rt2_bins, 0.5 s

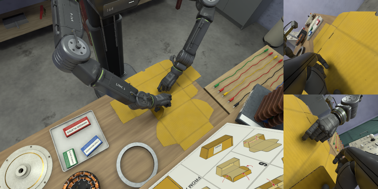R 579 -46 53, 33 25 -91, -3 97 26, 34, tips 12 7 92, 12 71 93, 5 37 62, -8 34 56, -18 33 50. L 488 47 5, 17 0 -99, -2 100 -1, 35, tips 13 -8 94, 13 -74 94, 5 -37 63, -8 -33 55, -18 -33 50. Base. Camera 762 -368 778, -36 32 -88, 57 82 6

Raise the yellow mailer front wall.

0 97 125 162 99 147 121 147 128 128 129 128 128 128 128 128 128 128 128 128 128 128 128 88 131 159 96 126 199 144 125 125 129 128 136 129 128 128 128 128 128 128 128 128 128 128 128 128
